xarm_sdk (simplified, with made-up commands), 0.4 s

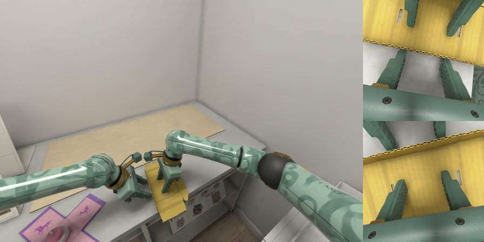R 504 1 17, -9 33 -94, 97 26 0, 50. L 490 63 25, 14 -52 -84, -96 -27 0, 50. Base. Camera 177 -16 530, 82 -15 -56, -18 -98 0
right.set_servo_cartesian([504.2, 1.0, 16.8, 180.0, -19.9, 105.2])
right.set_gripper_position(388)
left.set_servo_cartesian([489.7, 63.3, 25.3, 179.9, -32.4, -74.6])
left.set_gripper_position(389)
base.move(0.0, 0.0, 0.0)

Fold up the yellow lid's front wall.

right.set_servo_cartesian([503.5, 0.3, 10.6, 180.3, -19.8, 105.0])
right.set_gripper_position(389)
left.set_servo_cartesian([493.8, 49.2, 24.4, 179.9, -28.0, -74.5])
base.move(-0.1, 0.0, 0.0)
